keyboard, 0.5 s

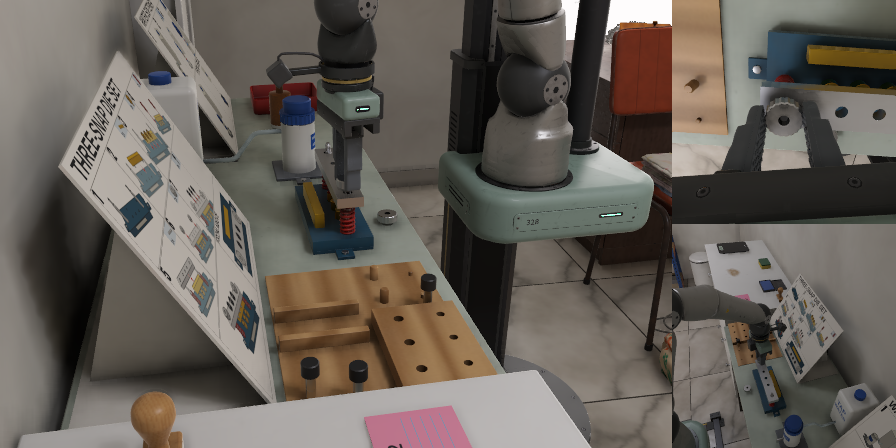R 10 346 865, 0 100 -1, -33 1 94, 28. Camera 421, -1 43 90, 100 1 0

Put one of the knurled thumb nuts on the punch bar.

> e60 l1 x10
